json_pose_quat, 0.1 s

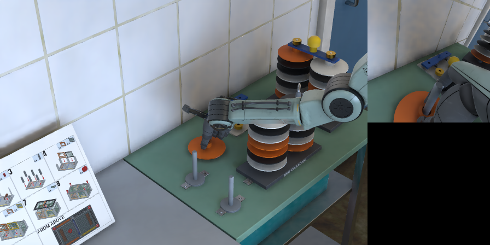R 655 277 36, 27 18 -95, 55 -83 0, 13, tips 20 32 148, 21 75 150, 8 52 86, -13 48 76. Base. Camera -613 1113 1213, 70 -41 -59, -53 -85 -3
{"arm": {"position": [0.655, 0.277, 0.036], "rotation": [0.048, -0.944, -0.286, -0.157], "gripper": 0.013, "thumb": [0.020, 0.032, 0.148], "index": [0.021, 0.075, 0.150], "middle": [0.008, 0.052, 0.086], "ring": [-0.013, 0.048, 0.076]}, "base": [0.000, 0.000, 0.000]}

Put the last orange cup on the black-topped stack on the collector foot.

{"arm": {"position": [0.655, 0.277, 0.056], "gripper": 0.000, "thumb": [0.021, 0.045, 0.146], "index": [0.023, 0.063, 0.147], "middle": [0.008, 0.052, 0.082], "ring": [-0.013, 0.048, 0.074]}}
